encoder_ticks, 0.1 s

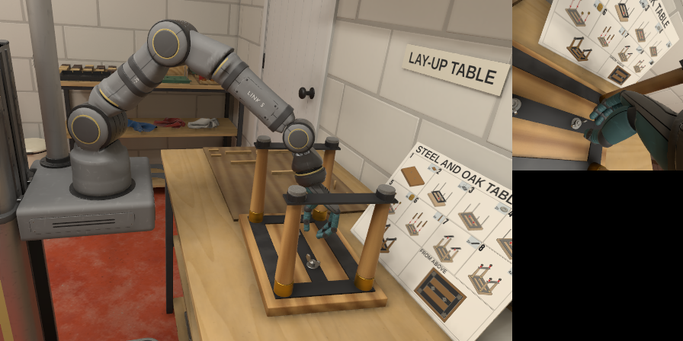R joints 25 36 -6 89 -4 31 4, 507 -255 119, -24 4 -97, 83 -52 -22, 17, tips 13 25 104, 20 54 106, 5 54 105. Torso joints 583. Base. Camera 138 -910 571, 29 87 -40, 96 -28 9
2328,2456,1984,3064,2000,2402,2099,17,13,25,104,20,54,106,5,54,105,583,0,0,2048

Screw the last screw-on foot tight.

2413,2509,2076,3033,2011,2390,1918,17,13,25,104,20,54,106,5,54,105,583,0,0,2048
